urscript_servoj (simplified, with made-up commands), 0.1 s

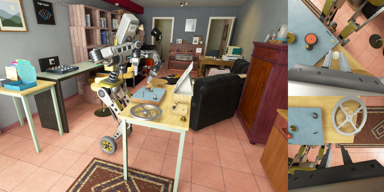R joints 125 70 -98 124 -66 103 37, 321 -271 298, 0 0 -100, 33 -94 0, 31. L joints 84 69 -103 129 -73 74 -86, 244 188 103, -38 -31 -87, -64 77 1, 23. Torso joints 293. Base. Camera 837 -1321 581, -36 85 -37, 92 40 2
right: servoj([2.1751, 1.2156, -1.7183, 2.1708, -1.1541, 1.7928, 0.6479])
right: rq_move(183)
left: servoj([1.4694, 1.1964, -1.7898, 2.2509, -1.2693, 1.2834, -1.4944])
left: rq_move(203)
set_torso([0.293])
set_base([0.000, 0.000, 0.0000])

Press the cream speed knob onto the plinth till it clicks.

left: servoj([1.4441, 1.1320, -1.8011, 2.2780, -1.3100, 1.2640, -1.4719])
left: rq_move(229)
set_base([0.000, 0.000, 0.0002])
